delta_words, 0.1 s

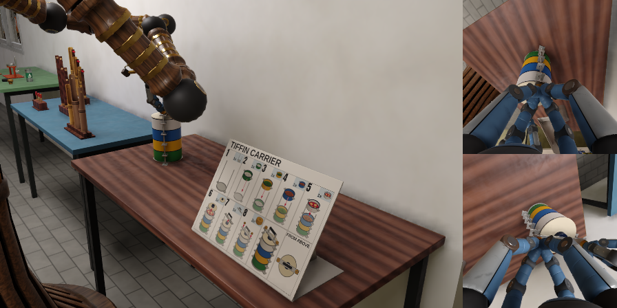R -245 351 1493, 0 95 31, 52 -27 81, 7, tips 0 -14 179, 10 -1 178, 0 12 179, -9 0 177. L -244 354 1636, 4 95 -30, 49 24 84, 7, tips 0 14 177, 6 0 176, -1 -12 178, -10 1 177. Base. Camera 581, 0 34 94, 100 0 0

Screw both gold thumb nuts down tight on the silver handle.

R down 4 away 1 cw 21 tipleft 7 close 7t500507497i491500496m499488494r507499496 L right 1 down 4 tipaway 1 cw 20 tipright 6 close 7t500498499i496500498m501506497r505499498 B500500500
